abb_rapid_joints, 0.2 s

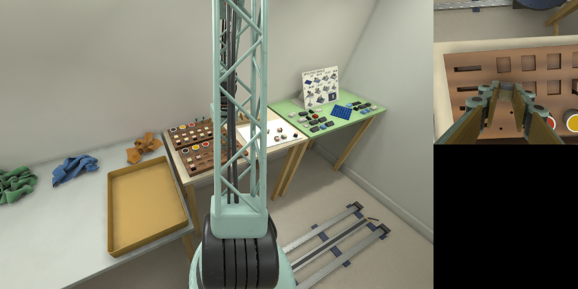R joints 65 32 127 -3 19 -10, 281 -544 91, -1 -3 -100, 78 63 -2, 25. Torso joints 102. Base. Camera 15 134 738, 31 -68 -67, -91 -41 0
MoveAbsJ [64.6,32.4,127.1,-3.5,19.4,-10.1], vmax, fine, tool0;
g_MoveTo 24.6;
Set_torso [101.6];
Set_base [0.0,0.0,0.0];

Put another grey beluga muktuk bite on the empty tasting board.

MoveAbsJ [59.8,30.9,131.8,-0.3,17.2,-13.6], vmax, fine, tool0;
g_MoveTo 24.4;
Set_base [-0.1,0.0,0.0];
